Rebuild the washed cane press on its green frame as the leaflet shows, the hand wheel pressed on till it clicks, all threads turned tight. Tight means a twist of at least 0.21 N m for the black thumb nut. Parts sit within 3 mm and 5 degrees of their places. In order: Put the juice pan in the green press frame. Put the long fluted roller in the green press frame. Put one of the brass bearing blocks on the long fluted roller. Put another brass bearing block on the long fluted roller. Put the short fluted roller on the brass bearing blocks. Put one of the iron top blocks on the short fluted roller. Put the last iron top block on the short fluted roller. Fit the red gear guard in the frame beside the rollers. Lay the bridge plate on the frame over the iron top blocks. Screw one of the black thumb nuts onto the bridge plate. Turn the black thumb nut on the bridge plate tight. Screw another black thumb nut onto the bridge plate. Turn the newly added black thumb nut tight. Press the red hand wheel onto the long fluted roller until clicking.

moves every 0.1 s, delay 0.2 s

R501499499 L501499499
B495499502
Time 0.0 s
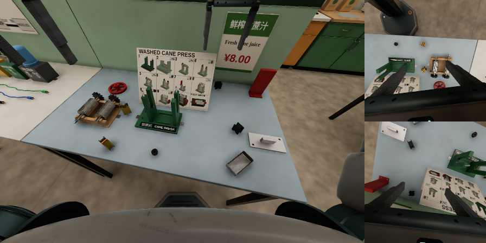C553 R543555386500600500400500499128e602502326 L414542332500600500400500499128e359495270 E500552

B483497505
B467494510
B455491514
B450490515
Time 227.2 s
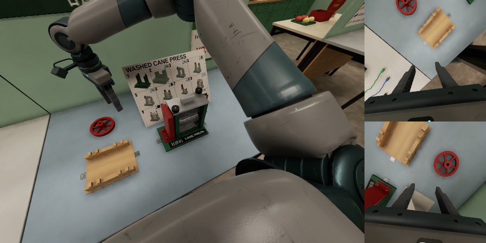C553 R425600348501600499421501561066e510508350 L396567267501600500598499478063e343533210 E474552

R442527494e442542470
R451536495e449544471
R468540497
R484536499
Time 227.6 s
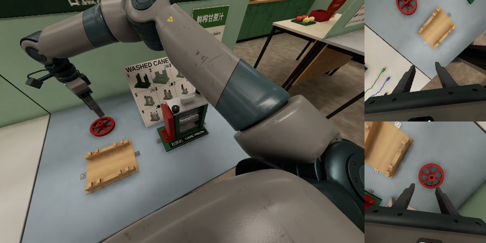C553 R404608346501600499421501561066e489521341 L396567267500600500598500478063e343532210 E474552

R496523501
hold
R502502500
hold
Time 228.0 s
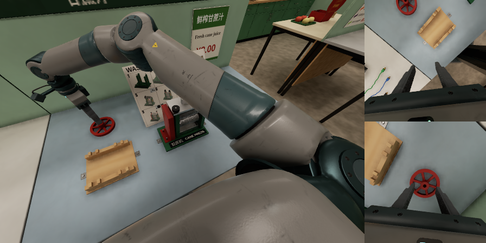C553 R397620345501600500421501561066e480532336 L396567267500600500598500478063e344532210 E474552

hold
hold
hold
R502498500 L502498500
R503498501 L503498501
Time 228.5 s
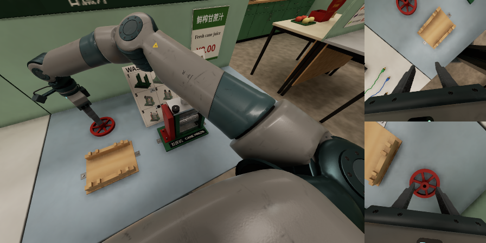C553 R397620345500600500421500561066e480532337 L396567267500600500598500478063e343532210 E474552

hold
R503499500 L503499501
hold
hold
L502499499
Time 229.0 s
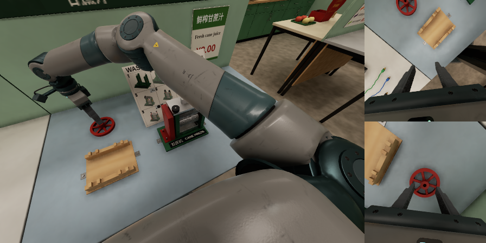C553 R397620346500600500421500561066e480532337 L397567267500600500598500478063e343532211 E474552

R502502500
R502513500
R503524499
R503530499
R502528499e498526502
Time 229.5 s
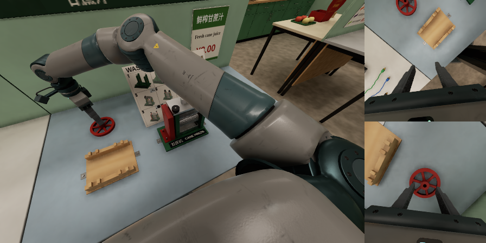C553 R398623346500600500421500561066e480533337 L397567267500600500598500478063e343532211 E474552

R501518499
hold
hold
R502499499500500500460
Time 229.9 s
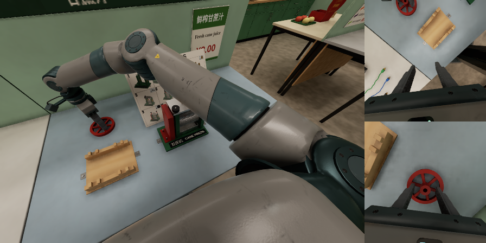C553 R398632345500600500421500561066e480540338 L397567267500600500598500478063e344532211 E474552

R502499499500500500460
R502499500500500500460
R501499500500500500467
hold
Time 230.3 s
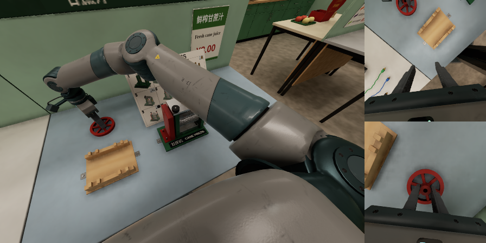C553 R398632345500600500421500561031e480541338 L397567267500600500598500478063e344532211 E474552

hold
R501496499
R501486499
R501471499499500501500
R501453499497501504500
R502441498494502506500
